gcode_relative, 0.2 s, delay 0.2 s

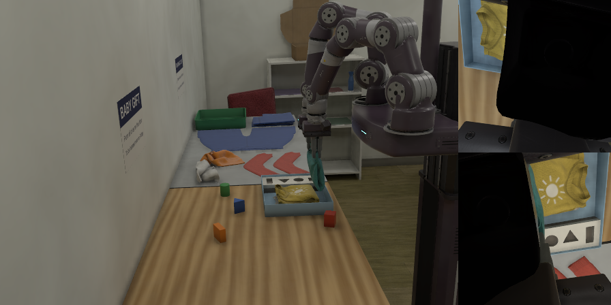R 260 -277 216, 1 4 -100, 100 0 1, 7. L 258 -169 218, 0 -4 -100, -100 1 0, 7. Base. Camera 521 1456 734, 3 -96 -29, -100 -2 -5

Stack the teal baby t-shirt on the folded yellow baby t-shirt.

T1 G91 G1 X5.2 Y-1.1 Z-10.3 A0.1 B0.1 C0.8 S7.2
T2 G91 G1 X3.2 Y-1.0 Z-11.0 A-0.4 B0.1 C1.0 S7.6
